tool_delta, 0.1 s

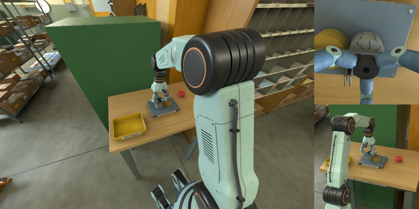R 13 454 502, 0 100 0, -99 0 10, 26, tips 0 -22 132, 18 10 132, -18 10 132. Camera 525, 0 70 72, 100 0 0

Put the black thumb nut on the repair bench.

R500499498500500442485t500505497i491494494m509495494
